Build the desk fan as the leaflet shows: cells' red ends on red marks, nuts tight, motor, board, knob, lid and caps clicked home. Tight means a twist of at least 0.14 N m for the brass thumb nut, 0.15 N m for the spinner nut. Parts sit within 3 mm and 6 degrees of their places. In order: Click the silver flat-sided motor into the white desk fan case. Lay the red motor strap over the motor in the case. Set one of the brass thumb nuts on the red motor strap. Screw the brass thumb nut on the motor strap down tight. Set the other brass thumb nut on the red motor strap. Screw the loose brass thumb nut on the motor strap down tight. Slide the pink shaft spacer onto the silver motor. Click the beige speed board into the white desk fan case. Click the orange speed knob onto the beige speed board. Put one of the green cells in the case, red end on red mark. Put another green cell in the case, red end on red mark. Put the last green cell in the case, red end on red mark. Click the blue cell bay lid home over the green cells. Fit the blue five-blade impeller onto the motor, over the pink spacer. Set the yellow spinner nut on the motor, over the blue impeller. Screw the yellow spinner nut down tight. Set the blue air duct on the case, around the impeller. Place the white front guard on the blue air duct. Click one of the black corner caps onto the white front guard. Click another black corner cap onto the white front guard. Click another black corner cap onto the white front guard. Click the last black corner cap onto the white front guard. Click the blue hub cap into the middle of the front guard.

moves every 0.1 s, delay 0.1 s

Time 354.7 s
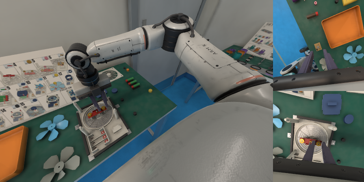C546 R459599316500600500574500568027e532521332 L399580236500600500464500593039e382529165 E466546

R500500500501455500472e499501500
R500500500500479500500
R500500500500495500500
hold
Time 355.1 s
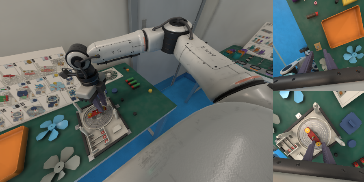C546 R459599316500600500519500598027e532523332 L399580236500600500464500593039e382529165 E466546

hold
hold
R500500500500513500500
R500500500500537499500
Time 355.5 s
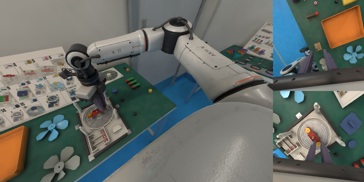C546 R459599316500600500521500598017e532523332 L399580236500600500464500593039e382529165 E466546

R500500500500553499500
R500500500500558500500
R500500500500559500500e500491498
R500500500500559500500
